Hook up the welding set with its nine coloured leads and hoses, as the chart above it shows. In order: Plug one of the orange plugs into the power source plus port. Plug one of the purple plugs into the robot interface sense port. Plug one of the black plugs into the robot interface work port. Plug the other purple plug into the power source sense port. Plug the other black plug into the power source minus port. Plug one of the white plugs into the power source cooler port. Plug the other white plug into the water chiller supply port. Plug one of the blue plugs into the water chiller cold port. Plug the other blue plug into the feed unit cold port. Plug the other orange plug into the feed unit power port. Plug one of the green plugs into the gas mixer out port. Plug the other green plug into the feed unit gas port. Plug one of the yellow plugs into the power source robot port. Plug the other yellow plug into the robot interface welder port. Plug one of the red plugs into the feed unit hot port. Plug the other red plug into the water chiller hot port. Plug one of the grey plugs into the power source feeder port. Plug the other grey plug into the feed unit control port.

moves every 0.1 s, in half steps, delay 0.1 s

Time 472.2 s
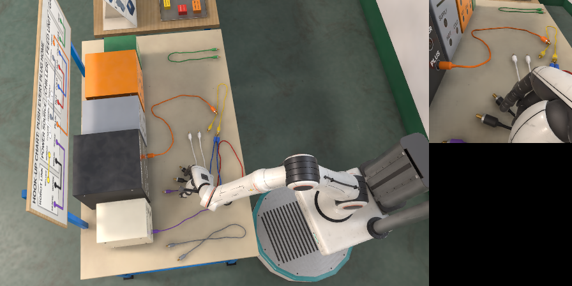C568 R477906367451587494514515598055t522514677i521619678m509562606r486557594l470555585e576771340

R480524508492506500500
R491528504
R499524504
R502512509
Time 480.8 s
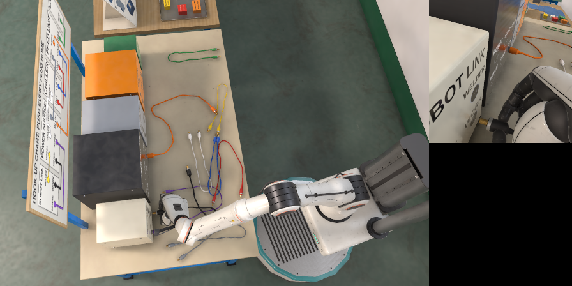C568 R450911336458591496489500599004t524548654i526583656m509564589r485561579l469559572e563790324

R492496498
hold
hold
hold
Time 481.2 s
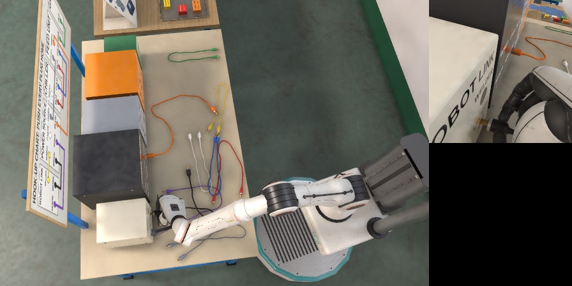C568 R448911335458591496489499599004t523548654i526583656m509564589r485561579l469559572e562791324

R500498500t504519491i504482491
R496498497t504520490
R493498495i503481490
R489496492t503519491
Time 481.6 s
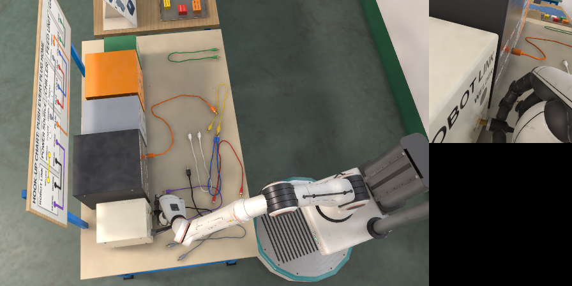C568 R447911336458591496489499599003t524549654i530583657m509564589r485561579l469559572e562792324

R486494489
R486492489
R484494491
R482494490
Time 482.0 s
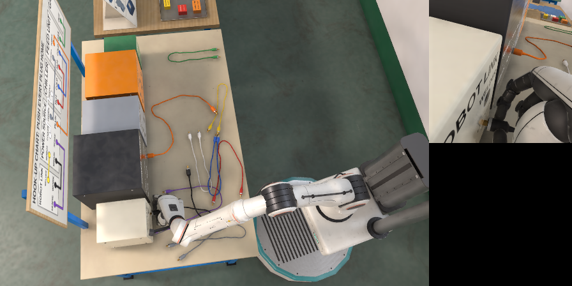C568 R446911335458591496490500599003t522550654i533583657m509564589r485561579l469559572e561793324

R480494490
R502498500500500500500
hold
R502500500
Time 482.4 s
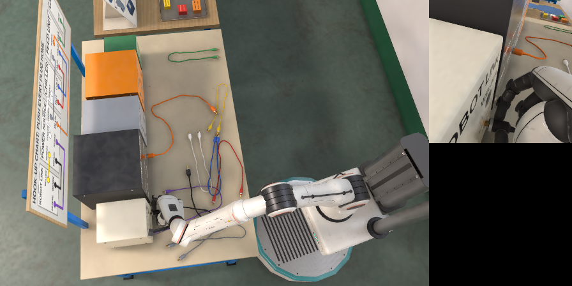C568 R446911335458591496491500600002t521550654i533583658m509564589r485561579l469559572e561793324

hold
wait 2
Rt503510496i497487493
Rt500501500i499499500
Rt500499500i500501500
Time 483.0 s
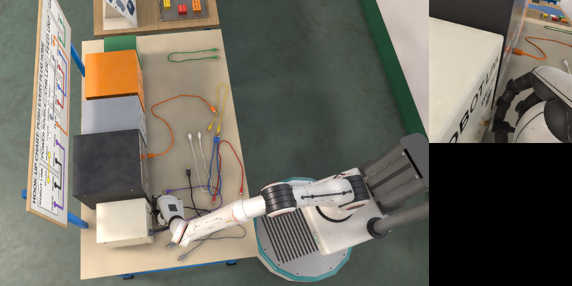C568 R446911335458591496490500600002t521550654i533583658m509564589r485561579l469559572e561793324

Rt500498500i501502500
R502500500t501498500i501502500
Rt501497500i501502500
Rt502492502i497508500m500498507r500498506l501497504
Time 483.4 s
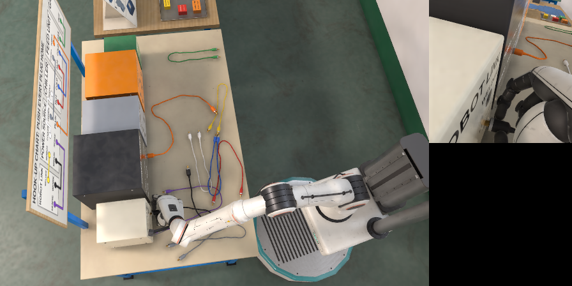C568 R446911335458591496490500600006t521547654i533585658m509564589r485561579l469559572e561793324

Rt503492500i495507499m500497510r500498505l500498504
Rt502496500i493505499m500498512r500497509l501497508
Ri496501499m500500509r500500506l501500505
Rt501501500i497500500m500500506r500500505l501500503
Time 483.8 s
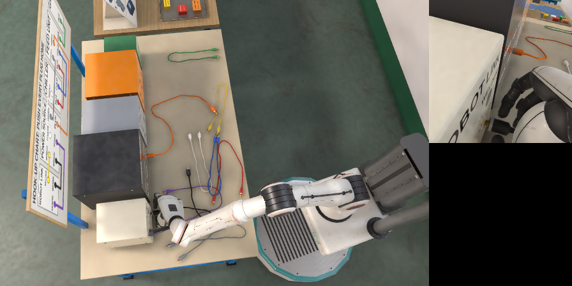C568 R446912335458591496490500599016t524540655i527593657m509561600r486558587l469556579e561793324

Ri498499500r500500503l501500502
R504498501500496502500m500500502r500500503l500500502
R505498503498486508500l500500502
R507500505498482508500r500499502l500500502
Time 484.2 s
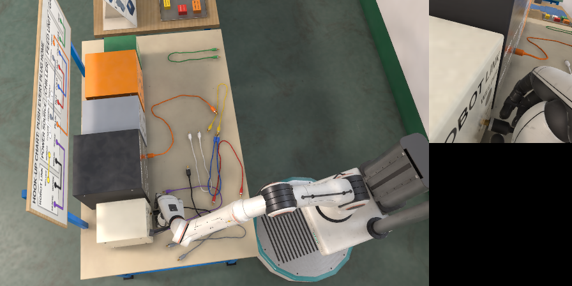C568 R446912335457590495487499599015t524541655i525592657m509561605r486558592l469556582e561793324

R507504504
R504504501500498502500r500499501
Rl501499501
hold
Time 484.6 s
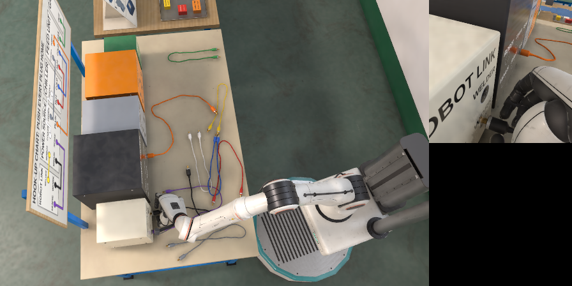C568 R446912335455589492481500598015t524541655i525592657m509562605r486557593l469556584e562790325

R502498500t500502500i500497500
Rt500505500i500495500
Ri500495500
Ri500496500
Rt500502500
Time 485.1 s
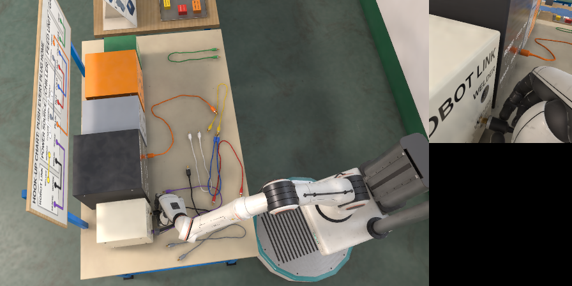C568 R446912335455589492481500598010t525544655i525589657m509562605r486557594l470555584e562790325

Rt500500499i500497498m499500499
Rt500503498i501494497m500500496r500500496l501501497
Rt500505497i501493496m500499495l501501496
Ri501495498m500500495r500500496
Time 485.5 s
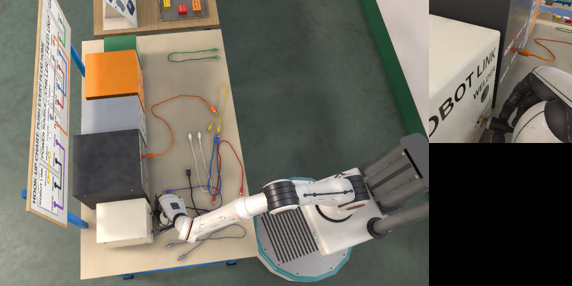C568 R446912335455589492481499598007t525545654i525585656m509562604r486557593l470555584e562790325

Rt501506498i501495498m500500495r500500496l501501496
Ri501494498m500500496r500500496
Rt501511496i502489496m500500496r500501496l500501497
Rt501515494i502486494m500500496r500501496l500501497
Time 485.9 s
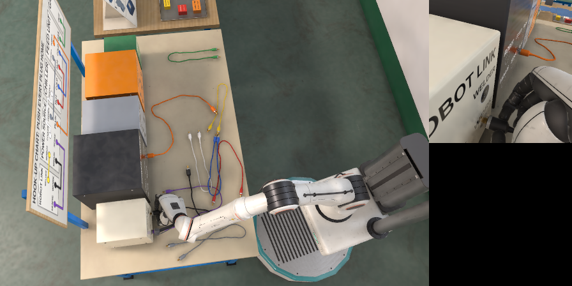C568 R446913335455589492481500598005t525546654i526584656m509561597r486557587l470557578e562790325

Rm500500496r500501496l500501497
Rt502516493i503485493m500500496r500501496l500501497
Rm500501497r500501497l500501497
Rr500501497
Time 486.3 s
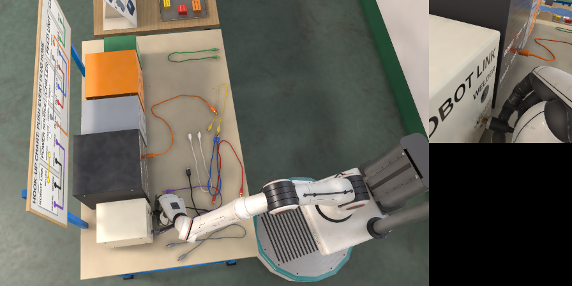C568 R446912335455589492481500598004t525547654i526583656m509561592r486558583l470558575e562790325

Rt502518492i503483491m500502498r499502498
R500496498501508496500t502519492i503482491
R501494494502518492500r499502499
R500496492501514494500t503520491
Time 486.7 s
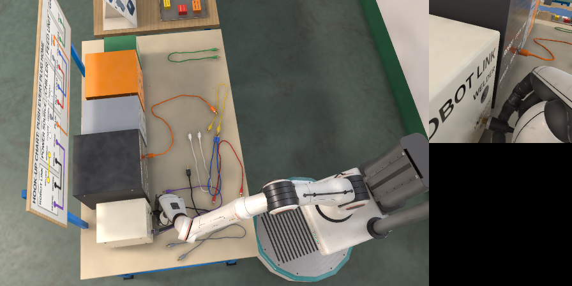C568 R446912335456589493484500599005t524547654i526583656m509564590r486560580l469559573e562791325

R495498493i504482490
R493496495
R489496494t503519491
R487496491
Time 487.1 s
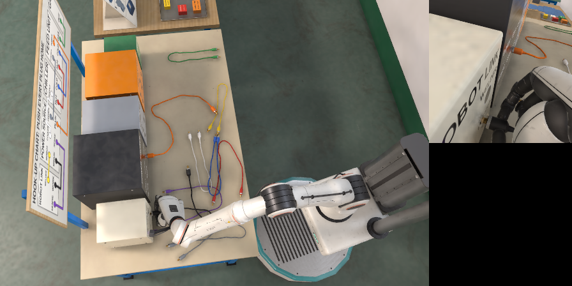C568 R446912335458591497490499600004t525548654i528583657m509564589r485561580l469559572e561794323

R486494489
R484494489
R485494491
R485494491
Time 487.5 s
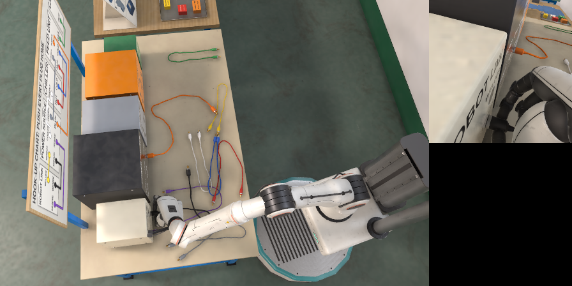C568 R445912335458591497491499600004t525549654i529584656m509564589r485561580l469559572e560795323

R502498500500500500500
hold
hold
R500498498
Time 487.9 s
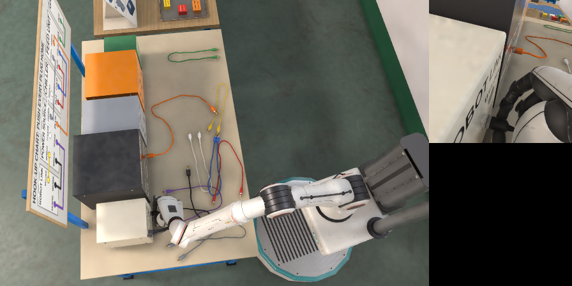C568 R445912335458591497491500600004t525549654i529584656m509564589r485561580l469559572e560795323

hold
hold
R502498500500500500500
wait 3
Rt501512495i500486493
Rt500503499i499497499
Rt500499500i500501500
Rt500499500
Rt500498500i501501500
Rt500498500i500502500
Rt500493500i499508500m500499504r500499502l500499502
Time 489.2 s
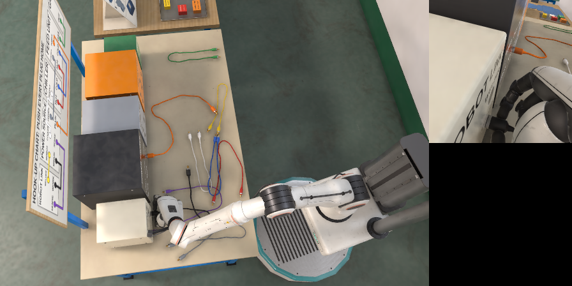C568 R445912335458591497491499600008t525546654i529586657m509564589r485561580l469559572e560795323

Rt500493500i498509499m500499508r501496505l501498505
Rt500496500i497506499m500499508r500497509l500498504
Ri497501500m500500509r500499506l501498507
Ri497499500m500500508r500500503l500500505
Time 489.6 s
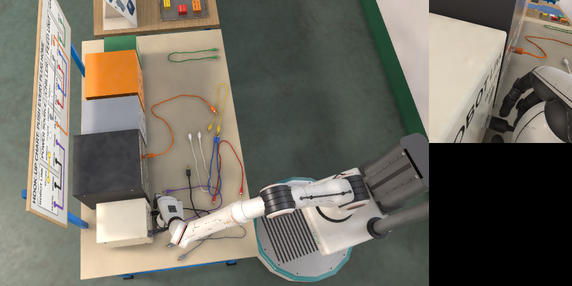C568 R445912335458591497491499600018t525539654i527594656m509562597r486557586l469557577e560795323

Rm500499506r500500503l501500504
Ri499500500m500499504l501500502
R504496501r500500503l501500502
R506494501r500500503l500500502
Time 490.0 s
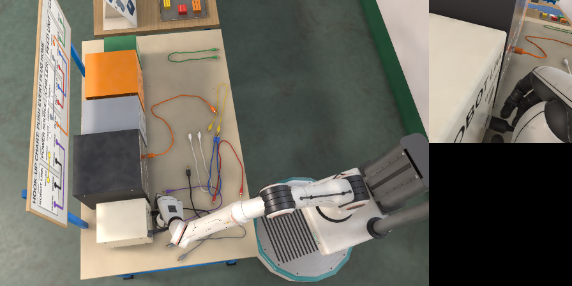C568 R445912335458591497491499600016t525540654i524594656m509561605r486557590l470556582e560795323

R508488502r500500503l500499502
R514478503500498502500
R533462509498492508500l501499501
R546452513498490510500t499500500r500500501
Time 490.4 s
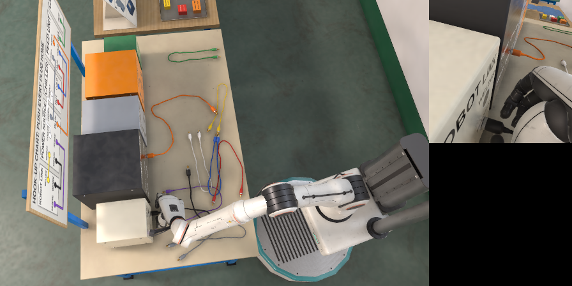C568 R447909335457590496490499599016t525540654i524594656m509561605r486557593l469555584e562792323

R547462511499494506500
R535478507
R518492504
hold
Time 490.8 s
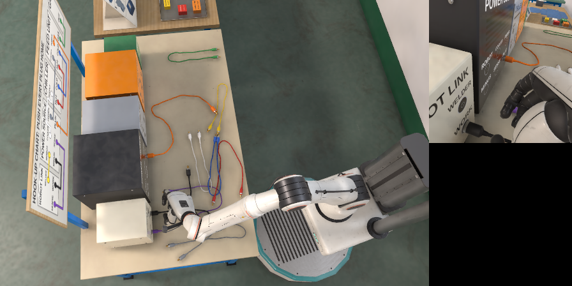C568 R456902337453588494486500599016t524540654i524594656m509561605r486557594l470555585e570780326

hold
hold
R521488506500494500500
R540476516502484500500t500497500i500503500
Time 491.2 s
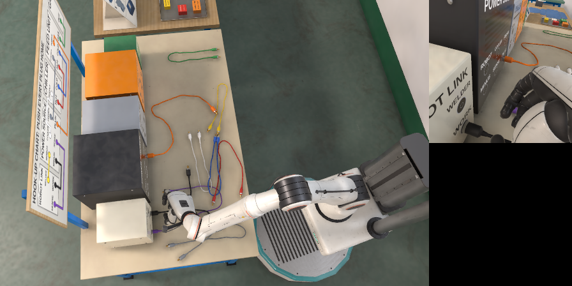C568 R456902337454588494485500599016t524540654i524594656m509561605r486557594l470555585e570779326

R553470529504472503500t499491502i499508501
R560476536504462503500t496487511i497513511
R558484536502460500500t497486518i497516521
R549490532502464500500t499484519i499515518
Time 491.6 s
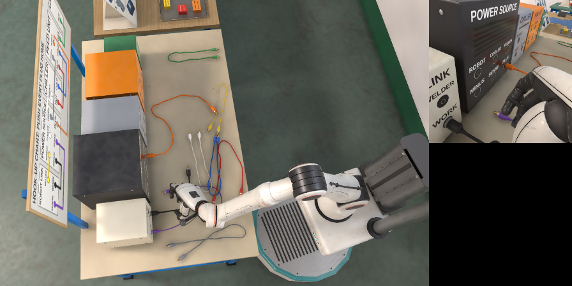C568 R468897342455588486463496593033t522529661i522605664m509561606r486557594l470555585e579768332

R541494529502468502500t502488512i500509509
R537494528502472502500t501493505i501505502
R534494525502474502500i500502500
R532496523502474502500t499499500
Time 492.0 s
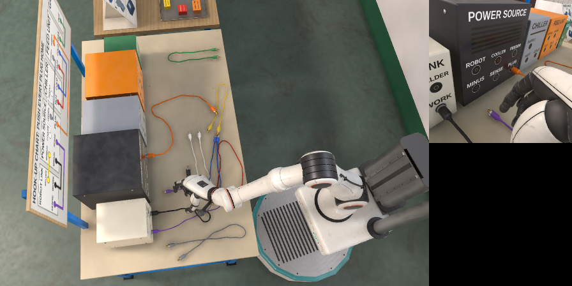C568 R477896348459588477443494582053t522515677i522618678m509561606r486557594l470555585e587762339

R530498522502476502500
R528498524502476502500
R528498524502474502500
R528498522500474502500
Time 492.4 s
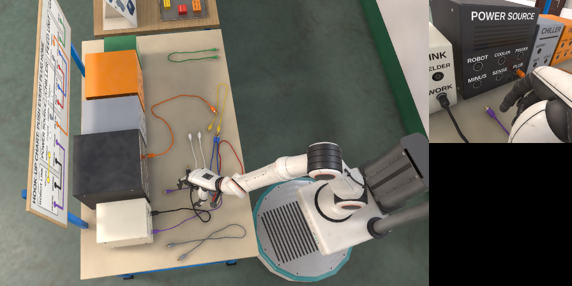C568 R483896353462588472429491569054t521514677i522618678m509561606r486557594l470555585e591759345

R528500522500474502500
R530500522501472504500
R532504525501470504500
R535506527499466504500
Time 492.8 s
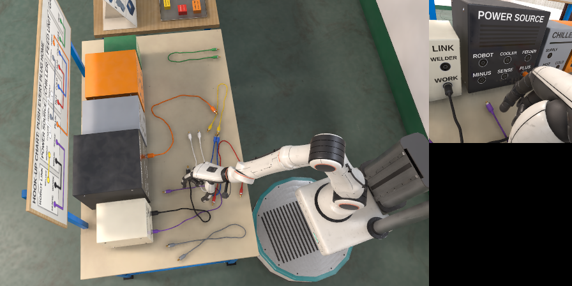C568 R490897357467588467416489554054t521514677i522618678m509561606r486557594l470555585e593758351

R539510528499462504500
R541518529499458504500
R538528522499460504500
R528538512499474504500
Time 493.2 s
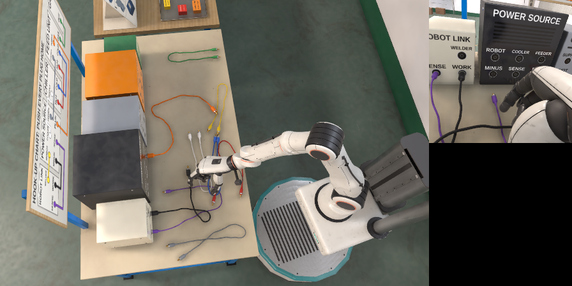C568 R498899362474588460406486532054t521514677i522618678m509561606r486557594l470555585e593760361

R518538500500486502500
R509522496
hold
hold
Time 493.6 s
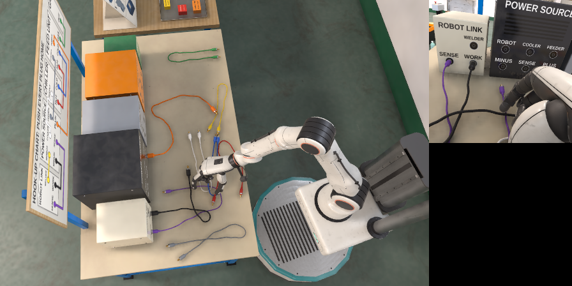C568 R502906363478588457403485519054t521514677i522618678m509561606r486557594l470555585e589765368

hold
R500498500
hold
R500498498
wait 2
R501506494501504506500
R502514492500510510500
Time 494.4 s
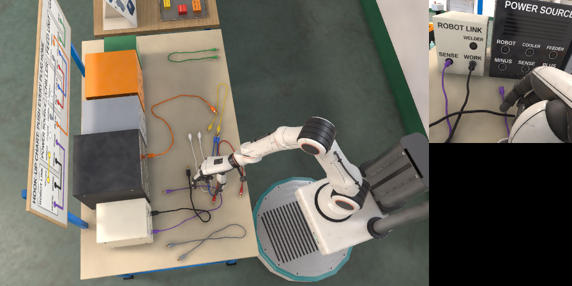C568 R502906363477587457403485519054t521514677i522618678m509561606r486557594l470555585e589765368

R503526495500508508500
R502534498
R506528499
R513514496
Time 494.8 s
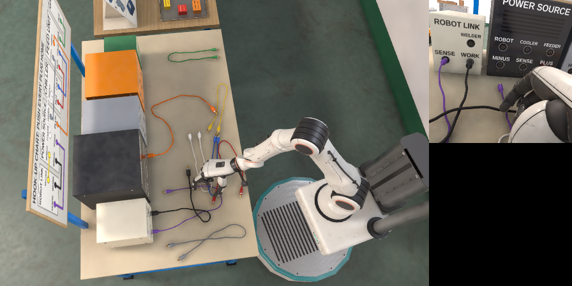C568 R502912362472586458405480523054t521514677i522618678m509561606r486557594l470555585e585769369

R526504493
R535502491
R536500491
R536498493
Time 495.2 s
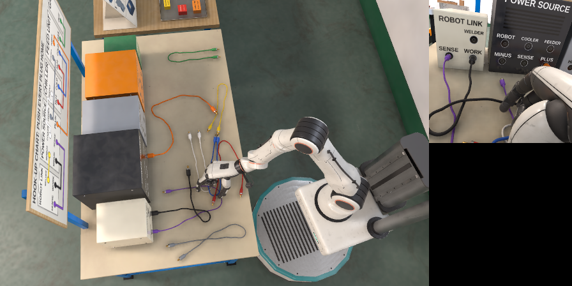C568 R507913361472586459405480523054t521515677i522618678m509561606r486557594l470555585e585769370

R536498491
R533500490t500502499i500496500
R516504489498498491500t500504500i500494500
R496508487497496485500t500504499i500492495
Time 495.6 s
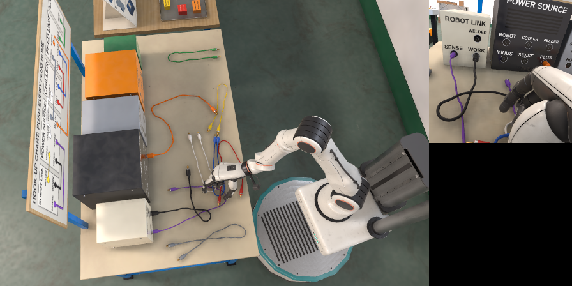C568 R514914359472587458405481523050t522517677i522616678m509561606r486557594l470555585e587767370

R487508485495496483500t500507493i500493491
R489508485498496481500t500510483i500493487
R488508487497496483500t501508483i502491483
R488506489497498485500t500502492i502489488
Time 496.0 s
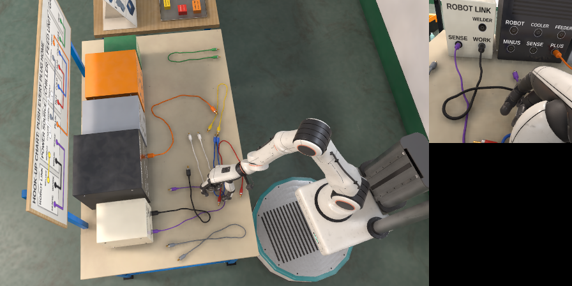C568 R512916356485588455402494521033t522528665i522605666m509561606r486557594l470555585e586767367

R493510495500500490500t501504493i502490494
R498512498t501510495i501491499
R502512498t502511495i501495500
R502512500t501508498i500497500
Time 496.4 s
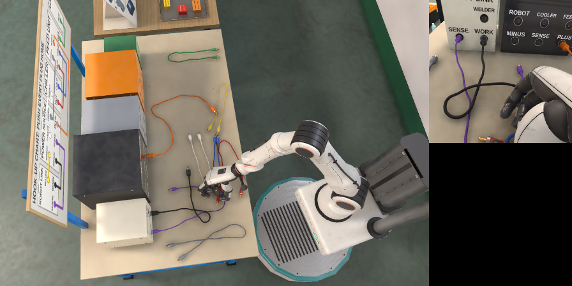C568 R511919355491588454402500521020t523536656i524593657m509561606r486557594l470555585e584768366

Rt499496501i500498499m500501499r500500499l500500499
Rt500499499i501494498m500500497r500500497l500501497
Rt500500498m500500496r500500496
Rt501505498m500500495r500500496l501501496
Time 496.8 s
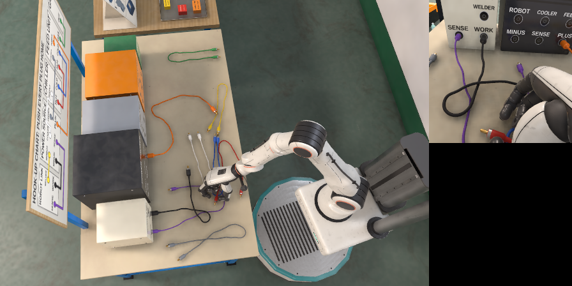C568 R511920355490588454402500521016t524537655i525588655m509562603r486557592l470556583e583769367

R500496498t500502500i499503501m499500503r500500503l500499502
R500476498t500503501m499500503r500500503l500500502
R503456505t500502501m500500503
R519454526500498500500i500502501m500501502r500500501l501500501
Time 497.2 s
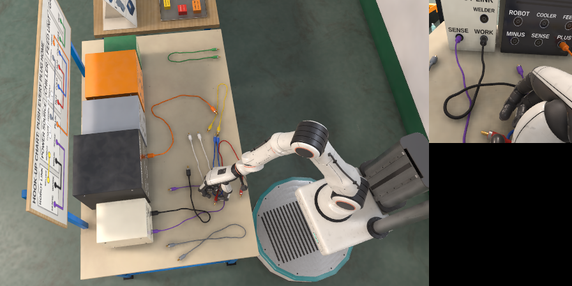C568 R511917355490588454402500521013t524541654i525590656m509561604r486557593l469556584e584768366

R532470543
R524484535m500500501
hold
hold
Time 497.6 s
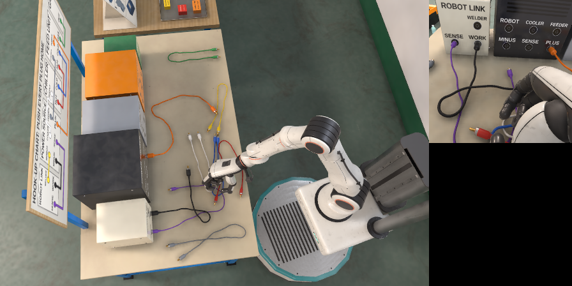C568 R515911362490588454402499520013t524542655i525591657m509562605r486557594l470555584e592763368

hold
R498520481
R493542464
R494544466
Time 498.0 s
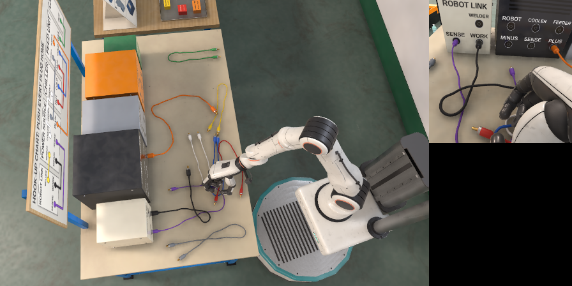C568 R515914359491588454402500520013t524542655i525591657m509562605r486557594l470555584e590764368

R498528481
R501512494
R502504498
hold
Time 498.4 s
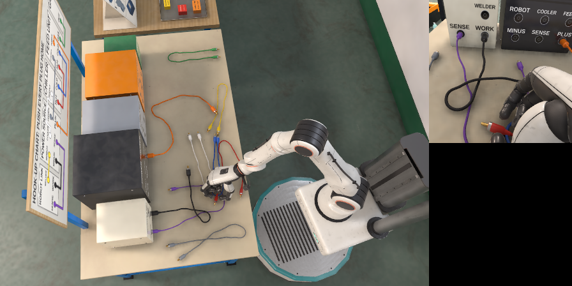C568 R514920355491588454402500520013t524542655i525591657m509562605r486557594l470555584e584769368

hold
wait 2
R500502498
R500506498
R502508498
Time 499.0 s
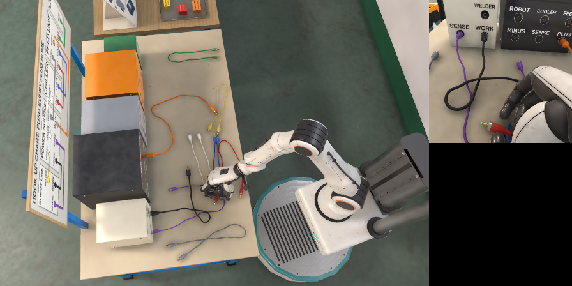C568 R514920355491588454402500520013t524542655i525591657m509562605r486557594l470555584e584769368

R502508498
R502508498
R502506500
R502498500
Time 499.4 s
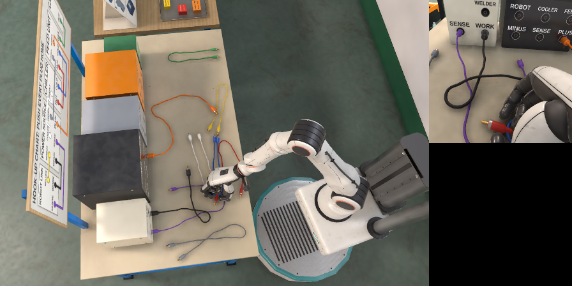C568 R514922355491588454402500520013t524542655i525591657m509562605r486557594l470555584e582770368

R500498498
Rr499500500
hold
hold
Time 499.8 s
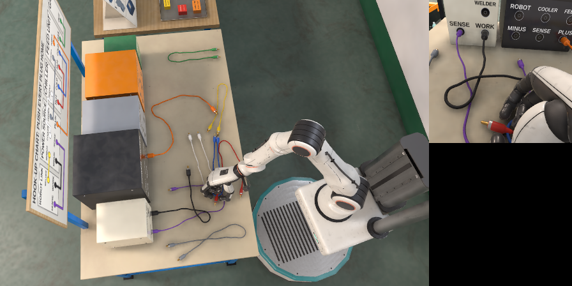C568 R513922355490588454402500520013t524542655i525591657m509562605r486557594l470555584e582770368

hold
R502496500492496500500t500501500i500498500
R502492500487496502500t500505500i500495500
R502494500489498502500i500495500
